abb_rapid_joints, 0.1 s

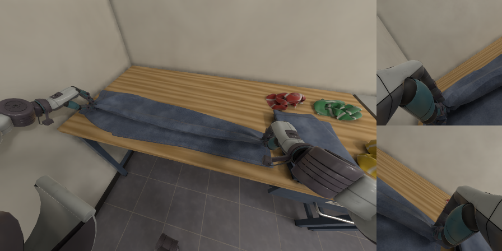R joints 83 61 -70 140 12 -72 72, 625 -138 881, 37 7 -93, 91 17 37, 0, tips 21 46 153, 25 65 155, 6 60 154. L joints 139 126 -119 109 129 -13 -57, 482 733 876, 57 1 -82, -82 -2 -57, 0, tips 21 -44 153, 27 -61 154, 7 -59 154. Torso joints 375. Base. Head 25 50. Camera 225 33 1320, 58 27 -77, 42 -91 0
T_ROB_R: MoveAbsJ [83.0,60.5,-69.8,140.2,12.5,-71.6,72.3], vmax, fine, tool0;
T_ROB_R: g_MoveTo 0.0;
T_ROB_R: Set_thumb [21.1,46.1,153.1];
T_ROB_R: Set_index [25.3,65.0,154.6];
T_ROB_R: Set_middle [5.9,60.2,154.3];
T_ROB_L: MoveAbsJ [138.7,125.6,-119.3,108.9,129.4,-13.2,-56.7], vmax, fine, tool0;
T_ROB_L: g_MoveTo 0.0;
T_ROB_L: Set_thumb [20.7,-43.7,152.8];
T_ROB_L: Set_index [27.5,-61.2,154.0];
T_ROB_L: Set_middle [6.7,-59.1,154.0];
Set_torso [374.5];
Set_base [0.0,0.0,0.0];
Set_head [25.1,50.0];

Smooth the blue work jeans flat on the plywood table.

T_ROB_R: MoveAbsJ [83.0,60.6,-69.8,140.3,12.5,-71.6,72.3], vmax, fine, tool0;
T_ROB_R: Set_thumb [24.6,75.9,140.7];
T_ROB_R: Set_index [29.0,44.1,145.3];
T_ROB_R: Set_middle [6.6,50.6,148.6];
T_ROB_L: Set_thumb [25.1,-72.4,141.7];
T_ROB_L: Set_index [28.8,-42.7,145.6];
T_ROB_L: Set_middle [6.9,-50.8,149.5];
Set_base [0.0,-0.2,0.0];
